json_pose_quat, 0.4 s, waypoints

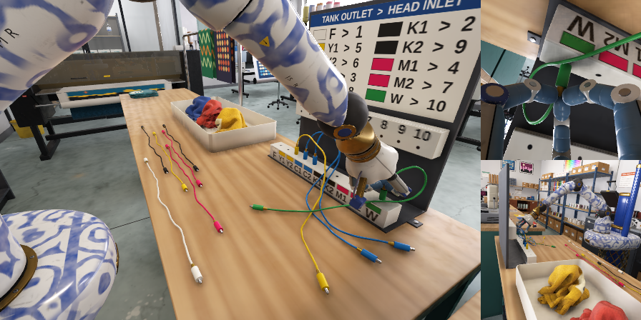R 769 -97 908, 69 -1 -72, 10 99 8, 1, tips 0 -12 133, 9 6 131, -2 2 132. Base. Camera 289 -338 1190, 41 80 -44, 88 -47 -3
{"arm": {"position": [0.769, -0.097, 0.908], "rotation": [0.374, 0.063, 0.925, 0.020], "gripper": 0.001, "thumb": [0.000, -0.012, 0.133], "index": [0.009, 0.006, 0.131], "middle": [-0.002, 0.002, 0.132]}, "base": [0.000, 0.000, 0.000]}

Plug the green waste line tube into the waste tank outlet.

{"arm": {"position": [0.768, -0.097, 0.892], "rotation": [0.370, 0.063, 0.927, 0.022], "gripper": 0.000, "thumb": [0.000, -0.006, 0.129], "index": [0.003, 0.002, 0.127], "middle": [0.007, -0.004, 0.126]}}
